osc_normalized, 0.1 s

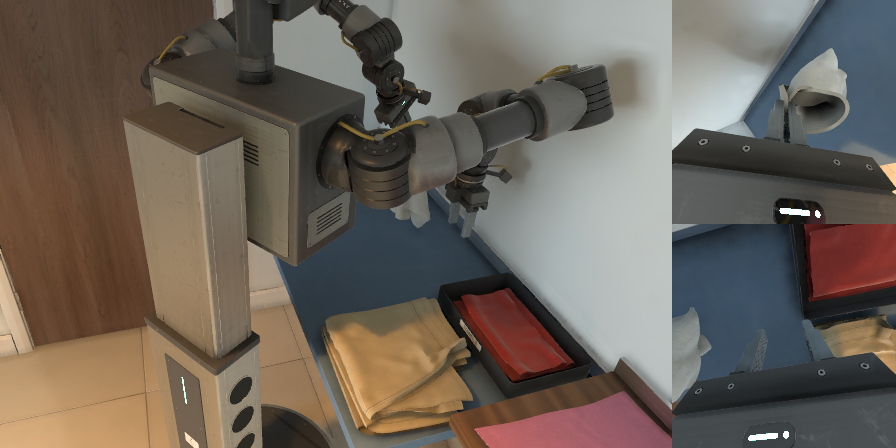R 465 -251 192, 0 0 -100, -52 -85 0, 50. L 555 -22 342, 57 -6 -82, -82 9 -57, 4. Base. Camera -611 -678 924, 67 49 -56, 62 -78 5

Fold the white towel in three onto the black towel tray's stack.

[0.000, 0.000, 0.000, 0.000, 0.000, 0.000, 0.09, -0.021, -0.014, -0.037, 0.000, 0.000, 0.000, 0.97, 0.000, 0.000, 0.000]
